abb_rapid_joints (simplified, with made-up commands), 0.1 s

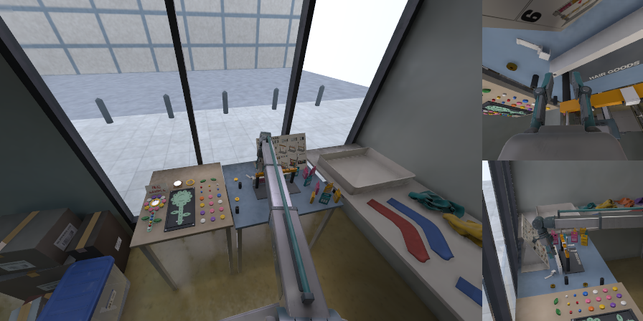R joints 14 89 244 244 7 -108 19, 904 -185 79, -30 19 -94, -53 -85 0, 34. Torso joints 619. Base. Camera 40 151 823, 78 -17 -60, -22 -98 0
MoveAbsJ [13.8,89.0,244.3,244.3,6.6,-108.4,19.2], v10, fine, tool0;
g_MoveTo 33.8;
Set_torso [618.7];
Set_base [0.0,0.0,0.0];

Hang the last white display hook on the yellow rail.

MoveAbsJ [14.3,86.7,247.4,247.3,15.2,-104.5,41.2], v200, fine, tool0;
Set_base [-0.2,0.0,0.0];
